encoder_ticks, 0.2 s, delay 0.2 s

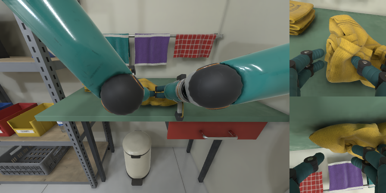R joints 75 47 -88 113 2 -74 16, 565 -95 916, 90 7 -43, -5 100 6, 47, tips 0 -32 145, 12 32 147, -12 31 147. L joints 108 23 -126 103 -162 73 55, 571 24 909, 91 -6 -40, -4 -100 6, 47, tips 0 32 146, 12 -31 146, -12 -31 146. Torso joints 484. Base. Head 0 25. Camera 200 0 1072, 91 0 -42, 0 -100 0
2899,2581,1047,3334,2072,1202,2231,47,0,-32,145,12,32,147,-12,31,147,3279,2309,612,3221,208,2876,2678,47,0,32,146,12,-31,146,-12,-31,146,484,0,0,2048,2048,2333

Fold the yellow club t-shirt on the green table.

2895,2588,1049,3363,2077,1182,2230,47,0,-33,145,12,33,147,-12,31,146,3281,2310,616,3249,211,2900,2682,48,0,33,146,12,-32,146,-12,-32,146,484,0,0,2048,2049,2333
